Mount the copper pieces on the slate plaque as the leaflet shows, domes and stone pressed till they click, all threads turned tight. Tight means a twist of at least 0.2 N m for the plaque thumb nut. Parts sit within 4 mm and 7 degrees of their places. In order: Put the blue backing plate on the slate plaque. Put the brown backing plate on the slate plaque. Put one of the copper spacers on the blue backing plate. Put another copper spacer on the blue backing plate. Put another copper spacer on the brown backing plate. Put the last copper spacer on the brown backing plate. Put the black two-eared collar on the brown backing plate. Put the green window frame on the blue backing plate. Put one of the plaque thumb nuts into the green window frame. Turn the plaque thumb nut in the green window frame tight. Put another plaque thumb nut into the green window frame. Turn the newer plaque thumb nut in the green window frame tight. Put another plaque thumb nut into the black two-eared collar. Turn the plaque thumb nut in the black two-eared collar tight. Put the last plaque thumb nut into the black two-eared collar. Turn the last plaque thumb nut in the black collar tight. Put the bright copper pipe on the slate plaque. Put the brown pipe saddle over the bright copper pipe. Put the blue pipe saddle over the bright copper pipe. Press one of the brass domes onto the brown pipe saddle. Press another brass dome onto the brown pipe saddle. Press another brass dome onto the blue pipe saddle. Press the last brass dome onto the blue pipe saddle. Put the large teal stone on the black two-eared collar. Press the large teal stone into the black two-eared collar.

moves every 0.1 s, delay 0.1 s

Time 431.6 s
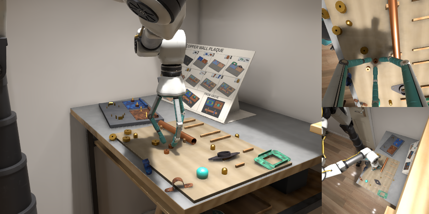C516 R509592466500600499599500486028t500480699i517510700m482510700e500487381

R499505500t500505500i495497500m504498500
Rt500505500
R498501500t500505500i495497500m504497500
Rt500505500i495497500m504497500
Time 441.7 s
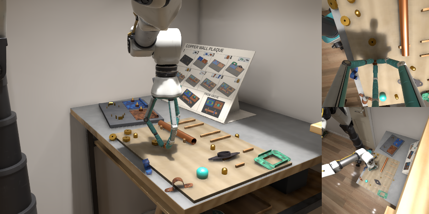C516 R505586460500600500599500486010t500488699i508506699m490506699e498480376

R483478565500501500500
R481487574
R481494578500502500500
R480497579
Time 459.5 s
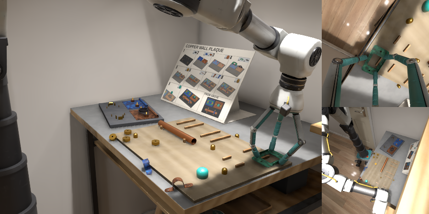C516 R578592445490598514441482579062t500463699i533519699m467519699e508484397

Rt500513498i484491497m516491497
Rt500511498i487493497m513493497
Rt500497502i505503502m495503502
hold
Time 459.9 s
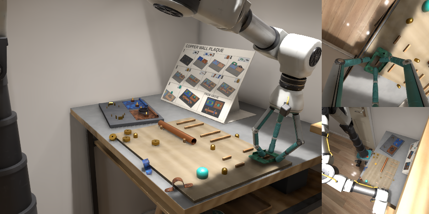C516 R578592445490598514441482579029t500476697i517510696m483510696e508484397

hold
Rt500496500i505503501m495503501
R498497500t500492500i510505501m492504500
Rt500487500i516509501m488507500
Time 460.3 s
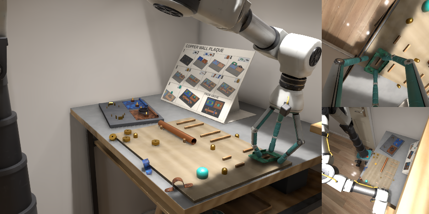C516 R578592445490598514441482579051t500468699i527516699m473516700e508484397

R498497500t500485500i521511500m486508500
R498496499i517510499
R499494499i512506499
R499489499i498499500
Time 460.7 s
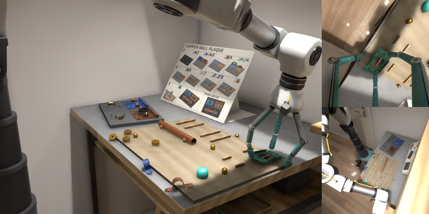C516 R578591445489598514441482579089t500452699i548528699m458524700e508483397

R499484498i493496501
R500481498
R500481497i496498500
R499486498
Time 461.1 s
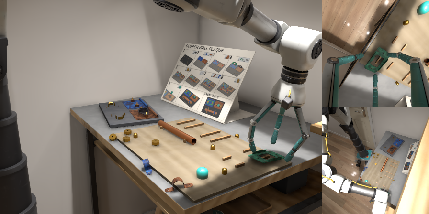C516 R578587444490598514441482579086t500451699i543525700m457525700e507482395

hold
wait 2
R499498500
hold
hold
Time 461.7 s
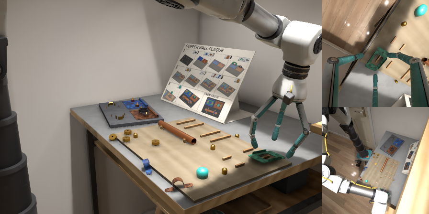C516 R578584444490598514441482579085t500451699i542524699m457525700e507480394

R495499510492502500500
R493501519485503500500
R491506524483504500500
R492511521485504499500
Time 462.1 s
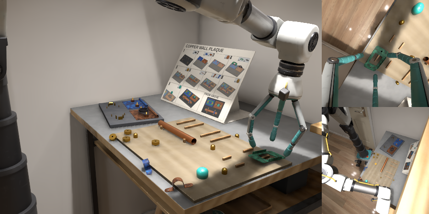C516 R577585448489599503443492582085t500451699i542524699m457525700e509482400

R493514512
R494515505495501499500
R496512500
R497509499t500503500i498499500m502499500
